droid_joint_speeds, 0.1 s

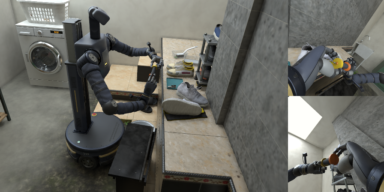R joints 45 39 -84 92 52 75 34, 474 -43 871, 16 92 37, 26 -40 88, 35, tips 15 20 124, 24 71 126, 5 70 125, -10 42 56, -22 41 52. L joints 39 50 -39 119 91 -34 44, 488 49 908, -16 -91 -38, -95 25 -20, 33, tips 16 -20 125, 24 -69 125, 7 -68 125, -10 -43 56, -22 -42 51. Torso joints 508. Base. Camera 566 -1436 1564, -8 85 -53, 99 14 6

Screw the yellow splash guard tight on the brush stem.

[-0.04, 0.13, -0.07, 0.34, 0.47, -0.37, 0.44, 0.78, 0.000, 0.000, 0.000, 0.000, 0.000, 0.000, 0.000, 0.000, 0.000, 0.000, 0.000, 0.000, 0.000, 0.000, 0.000, -0.71, -0.92, 1.04, -0.39, 0.66, -0.75, -2.29, 0.81, -0.025, 0.005, 0.001, 0.000, 0.000, 0.000, 0.000, 0.000, 0.000, 0.000, 0.000, 0.000, 0.000, 0.000, 0.000, 0.006, 0.000, 0.000, 0.00]
